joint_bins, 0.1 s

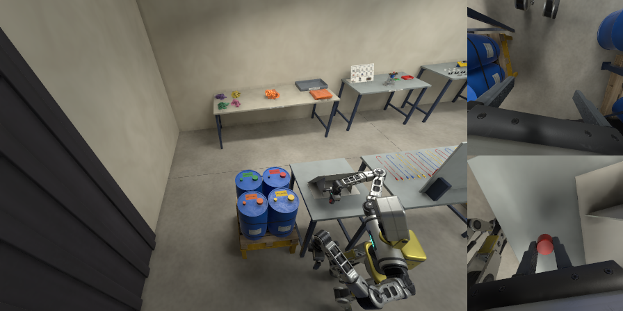R joints 64 119 -79 134 -89 74 5, 207 -433 82, 0 0 -100, 19 -98 0, 28. L joints 123 28 -88 69 -68 115 -133, 469 168 386, 0 0 -100, 0 100 0, 110. Torso joints 412. Base. Camera 724 649 1532, 19 -72 -66, -98 -18 -9

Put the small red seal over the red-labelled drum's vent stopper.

128 128 128 128 128 128 128 36 128 128 128 129 128 128 128 255 128 153 129 129
